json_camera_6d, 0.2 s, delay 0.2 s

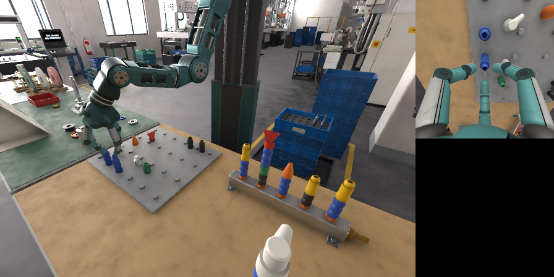R -312 32 604, 1 86 52, 92 -21 33, 33, tips 0 -25 152, 22 13 152, -21 12 152. Base. Camera 438, -1 -85 -52
{"arm": {"position": [-0.312, 0.032, 0.604], "rotation": [-0.387, -0.473, 0.791, 0.922, -0.205, 0.329], "gripper": 0.033, "thumb": [0.000, -0.025, 0.152], "index": [0.022, 0.013, 0.152], "middle": [-0.021, 0.012, 0.152]}, "base": [0.000, 0.000, 0.000]}

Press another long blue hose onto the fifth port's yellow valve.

{"arm": {"position": [-0.313, 0.063, 0.622], "rotation": [-0.387, -0.474, 0.791, 0.922, -0.205, 0.328], "gripper": 0.034, "thumb": [0.000, -0.025, 0.152], "index": [0.022, 0.013, 0.152], "middle": [-0.022, 0.012, 0.152]}, "base": [0.000, 0.000, 0.000]}
